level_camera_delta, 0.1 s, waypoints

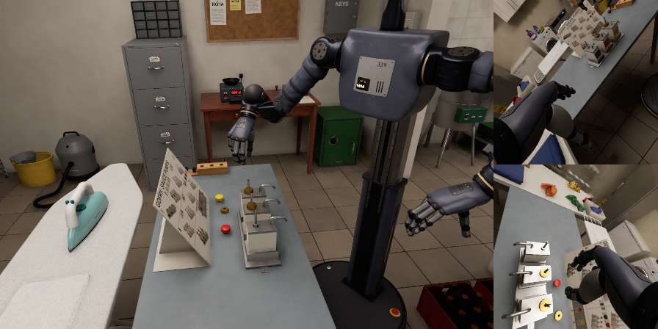R -15 495 1012, 0 100 0, -47 0 -89, 42, tips 15 18 124, 24 75 126, 6 75 125, -10 40 66, -21 39 60. L 428 480 589, 0 100 0, 97 0 -25, 96, tips 15 12 123, 21 -106 124, 4 -106 125, -13 -107 122, -28 -104 102. Base. Camera 807, -1 46 89, 100 2 0

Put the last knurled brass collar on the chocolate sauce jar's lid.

R499502502500500500501t500499500i500501500m500501500r500500499l500500500 L501500499 B500500500
